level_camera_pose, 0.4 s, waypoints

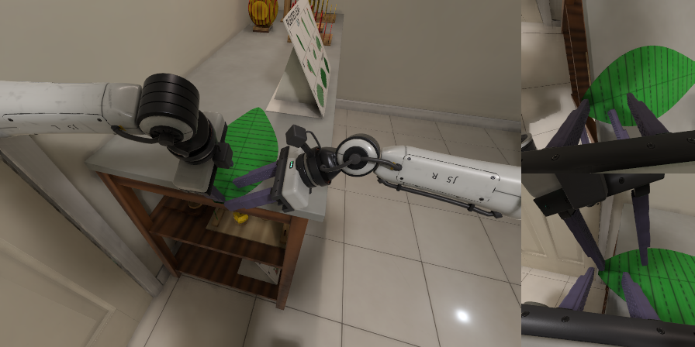R -53 386 315, -80 57 16, 19 0 98, 53. L -83 371 342, 8 91 41, 18 -42 89, 72. Base. Head 10 46. Camera 405, 0 72 70, 100 0 0
R487596329420557516519500598053 L479593335508591541518458589072 B500500500 E500500

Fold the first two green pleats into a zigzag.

R487598329 L479599335508591541518458589072
